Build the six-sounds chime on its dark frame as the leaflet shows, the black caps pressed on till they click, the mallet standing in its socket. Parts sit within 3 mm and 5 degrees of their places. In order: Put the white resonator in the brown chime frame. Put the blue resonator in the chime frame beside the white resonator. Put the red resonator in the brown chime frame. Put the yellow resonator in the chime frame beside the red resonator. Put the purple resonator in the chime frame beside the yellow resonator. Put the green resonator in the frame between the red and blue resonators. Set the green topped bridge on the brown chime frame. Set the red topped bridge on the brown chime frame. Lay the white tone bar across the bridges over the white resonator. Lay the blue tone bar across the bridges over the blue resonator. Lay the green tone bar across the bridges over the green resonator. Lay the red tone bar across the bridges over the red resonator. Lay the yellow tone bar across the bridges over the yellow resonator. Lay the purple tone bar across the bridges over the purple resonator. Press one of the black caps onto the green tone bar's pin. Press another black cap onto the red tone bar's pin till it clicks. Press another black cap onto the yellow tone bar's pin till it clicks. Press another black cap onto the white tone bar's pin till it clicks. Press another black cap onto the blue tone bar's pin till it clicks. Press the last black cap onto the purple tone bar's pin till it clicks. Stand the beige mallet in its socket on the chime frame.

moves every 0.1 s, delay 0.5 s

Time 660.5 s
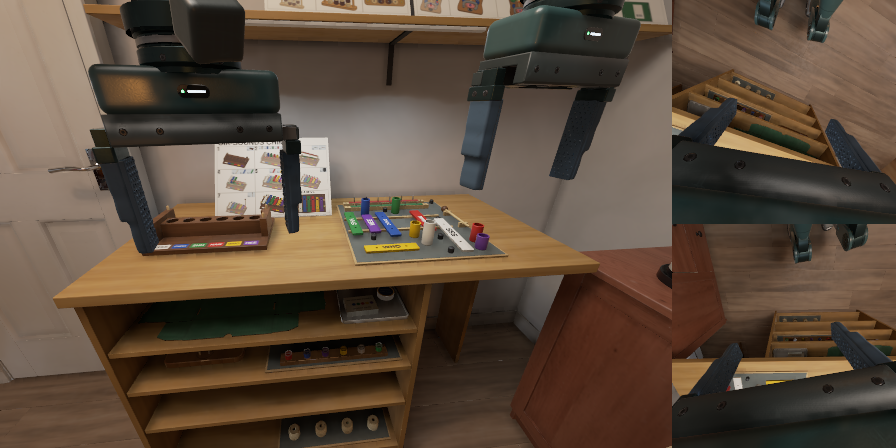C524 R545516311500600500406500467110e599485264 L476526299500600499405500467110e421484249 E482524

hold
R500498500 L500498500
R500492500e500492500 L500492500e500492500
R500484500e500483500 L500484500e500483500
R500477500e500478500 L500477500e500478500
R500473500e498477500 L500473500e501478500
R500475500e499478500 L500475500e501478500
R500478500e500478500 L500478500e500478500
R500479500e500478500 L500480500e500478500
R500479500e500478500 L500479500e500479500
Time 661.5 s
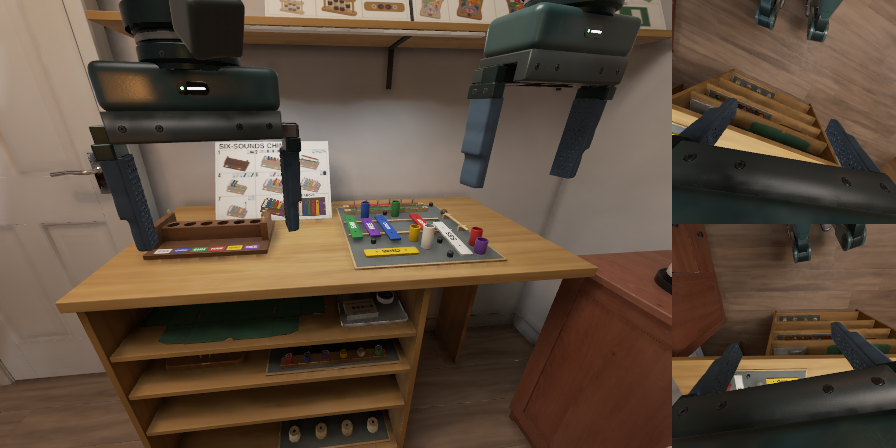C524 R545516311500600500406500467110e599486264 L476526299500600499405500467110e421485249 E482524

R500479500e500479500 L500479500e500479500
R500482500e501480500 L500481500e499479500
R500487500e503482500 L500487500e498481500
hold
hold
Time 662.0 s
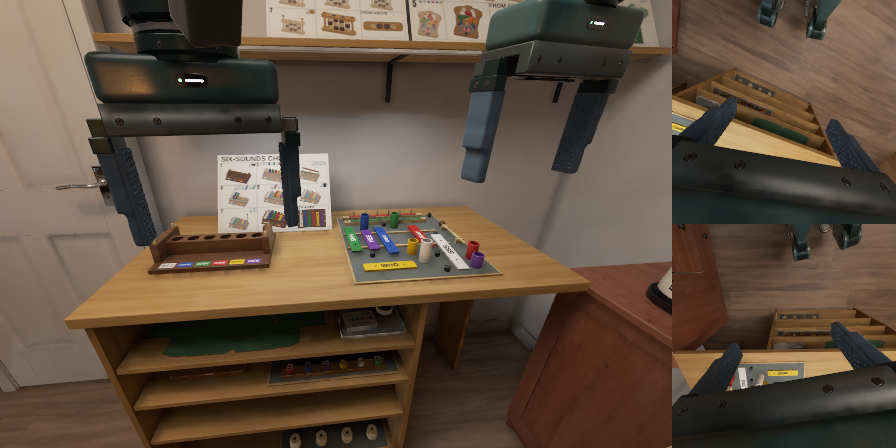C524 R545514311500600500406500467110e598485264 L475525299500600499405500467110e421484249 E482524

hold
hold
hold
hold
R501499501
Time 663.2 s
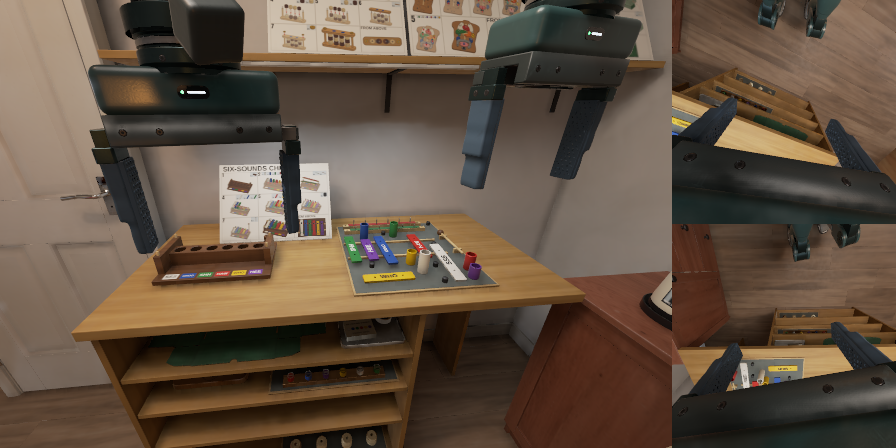C524 R545516311500600500406500467110e600486264 L475526299500600499405500467110e421484249 E482524

R521502510503507514500e523523492
R521504511504507515500e524527493
R521506513504507517500e524531495
R520508515503506518500e523535497
R517510516502505519500e521538501
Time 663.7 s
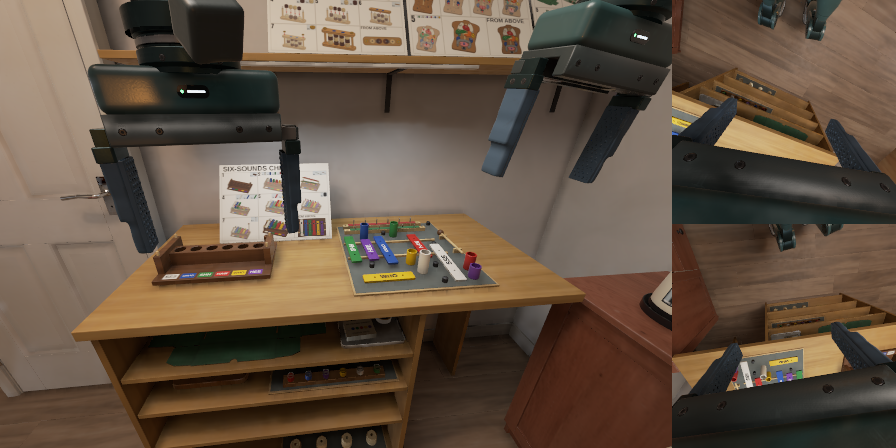C524 R553515314484599505404486475110e607492260 L475526299500600499405500467110e421484249 E482524

R512512517502504519500e519540505
R507514520502503519500e516542509
R500515522502502519500
R492516524501500519500
R483514524501498519500e503542527
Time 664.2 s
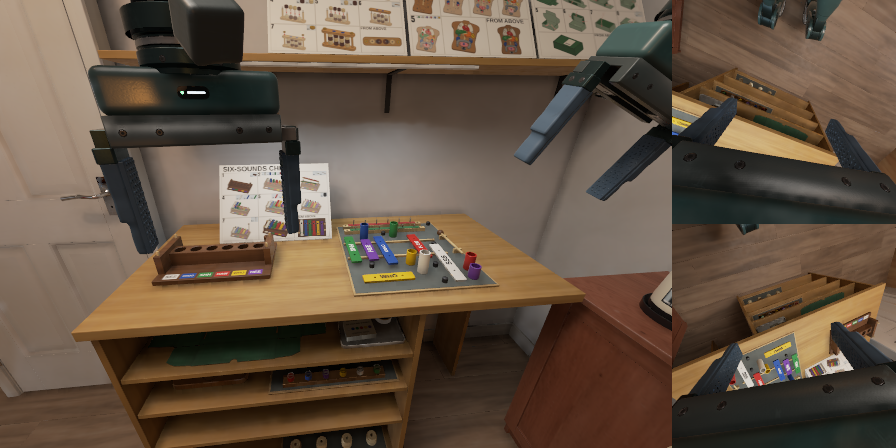C524 R564518321457589514410459485110e620507258 L475526299500600499405500467110e421484249 E482524

R474512525501496518500e499541532
R463509524501494516500e492535537
R456508521501493512500e487528539
R458515516499492505500e485519535 Le500499500
R468525511498493497500e487508527
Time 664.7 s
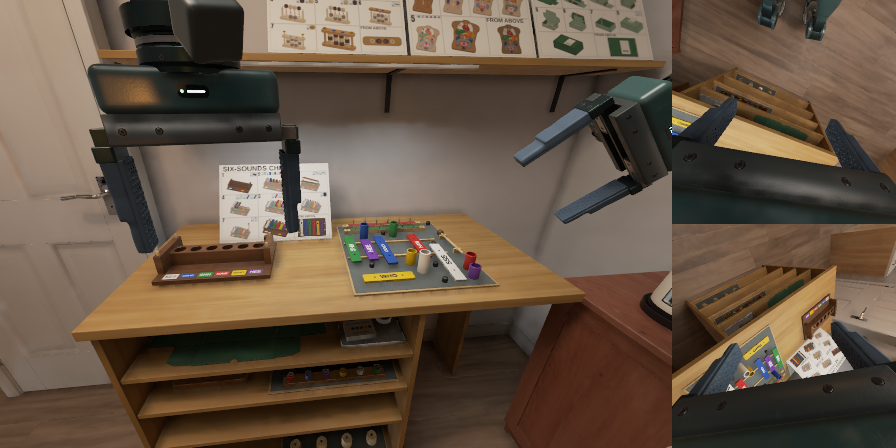C524 R566525332429568518430430488110e627529264 L475526299500600499405500467110e421484249 E482524

R477532506497494490500e489501520 Le500500500
R481536503496494487500e490498518 Le500501500
R483533502497494486500e489496518 Le500503500
R485533501498494484500e489494517 Le500502501
R487531500499494484500e488492515
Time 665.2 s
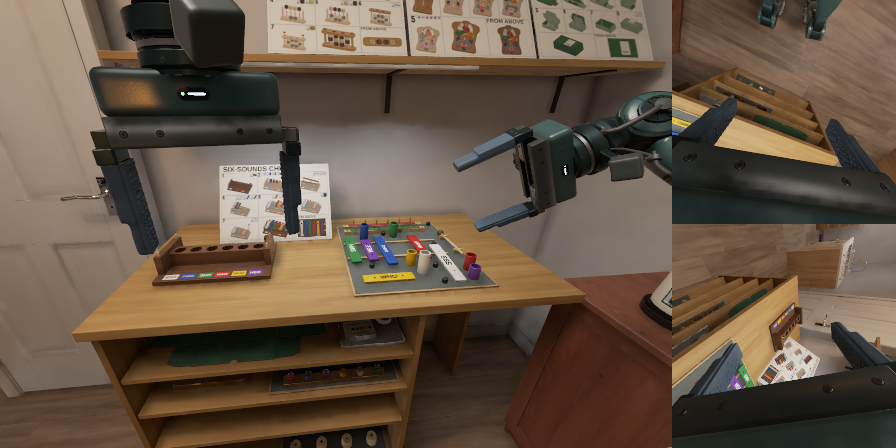C524 R547532343413549509451415482110e623547282 L475527299500600499405500467110e421484249 E482524

R490528500500495483500e488490514
R493526501500495483500e488486513
R496524501501495483500e489486512
R500521501502496483500e490486510
R503519501502497483500e491485508
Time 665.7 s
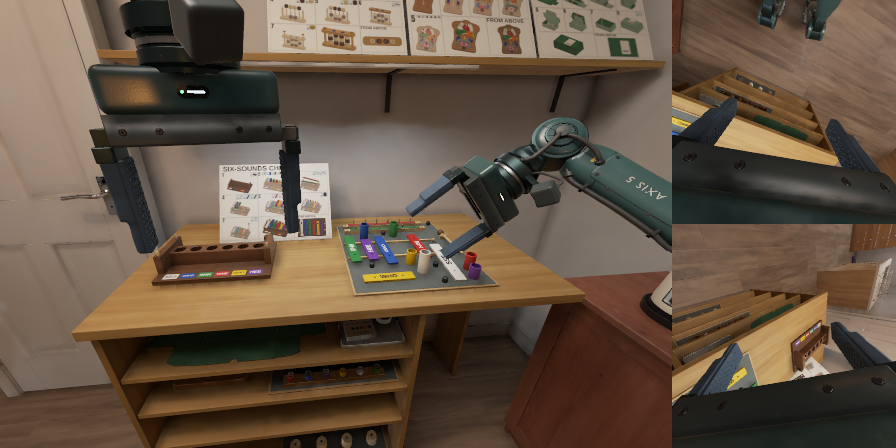C524 R536548345426567497435427479110e616545292 L475526299500600499405500467110e421484250 E482524

R506516502502498484500e491482506
R508513504502498485500e492483505
R511510504502498485500e492483504
R512509504502499486500e493485503
R512507504503500487500e494487502
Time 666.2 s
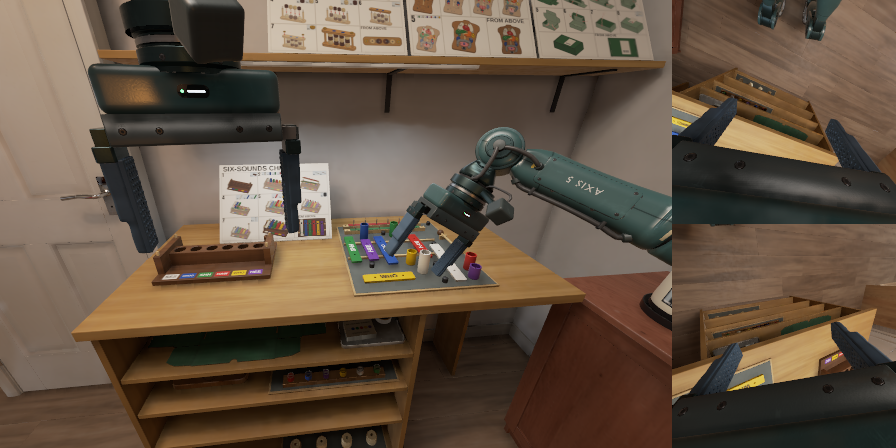C524 R533562345451587492418451471110e610539299 L476526299500600499405500467110e421484250 E482524

R512505503502500488500e495487501
R513503503502500489500e495487500
R512502503502500491500e496490500
R510501503502500492500e497491499
R508500502501500494500e497492500
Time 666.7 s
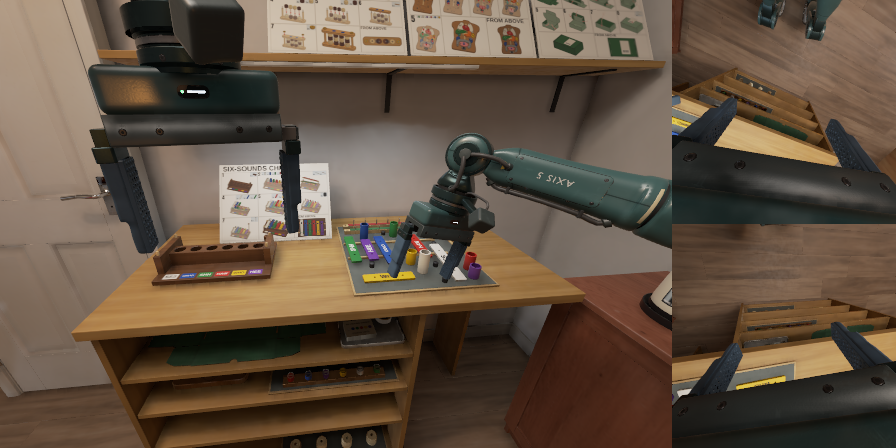C524 R538569347477597495409476467110e606530302 L475526299500600499405500467110e421484250 E482524

R506500502501501495500e498495500
R504500501501501497500e499496499
R502500500
hold
hold
